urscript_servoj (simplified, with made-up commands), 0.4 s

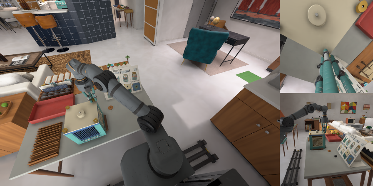R joints -1 -36 57 41 -29 98 -159, 617 297 249, 0 1 -100, 25 97 1, 25. Torso joints 822. Base. Camera 13 139 875, 62 -25 -74, -37 -93 0
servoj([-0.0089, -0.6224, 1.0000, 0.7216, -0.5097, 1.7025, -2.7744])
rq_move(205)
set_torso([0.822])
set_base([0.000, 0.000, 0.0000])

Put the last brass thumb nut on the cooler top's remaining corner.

servoj([0.0018, -0.6345, 1.0105, 0.7238, -0.5007, 1.6868, -2.6531])
rq_move(255)
set_base([0.000, 0.000, -0.0001])
